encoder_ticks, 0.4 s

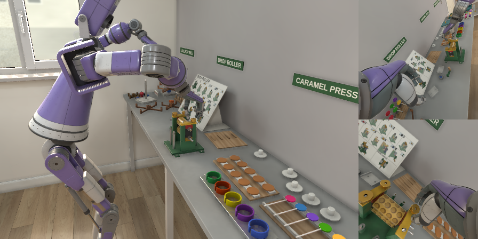R joints 126 54 -122 121 50 -55 75, 490 -175 185, -1 -1 -100, 99 13 -1, 33, tips 15 23 124, 23 71 125, 6 71 125, -10 41 65. L joints 128 86 -81 106 109 -79 -16, 420 351 394, 0 0 -100, -77 64 0, 34, tips 15 -22 124, 24 -71 125, 6 -71 125, -10 -40 66. Torso joints 475. Base. Camera 42 -1222 592, 32 88 -35, 94 -34 1
3481,2665,665,3424,2618,1428,2905,33,15,23,124,23,71,125,6,71,125,-10,41,65,3506,3021,1121,3252,3294,1146,1869,34,15,-22,124,24,-71,125,6,-71,125,-10,-40,66,475,0,0,2048

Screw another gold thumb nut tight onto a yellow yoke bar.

3575,2683,548,3322,3003,1717,2224,33,15,23,124,23,71,125,6,71,125,-10,41,66,3505,3021,1132,3252,3294,1140,1872,34,15,-22,124,24,-71,125,6,-71,125,-10,-40,65,473,0,0,2048
